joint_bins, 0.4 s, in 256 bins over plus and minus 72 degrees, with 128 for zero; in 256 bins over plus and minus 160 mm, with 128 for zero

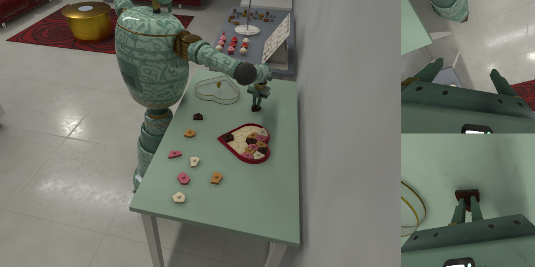R joints 92 93 -112 114 -123 79 -13, 318 -475 898, -1 1 -100, 24 -97 -1, 13. L joints 169 60 -137 123 164 -113 86, 334 300 1220, 0 0 -100, 0 100 0, 110. Torso joints 358. Base. Camera -805 -1167 1842, 53 52 -67, 71 -70 1

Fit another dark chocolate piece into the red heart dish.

130 133 133 132 127 137 129 1 128 128 128 128 128 128 128 255 128 128 128 128
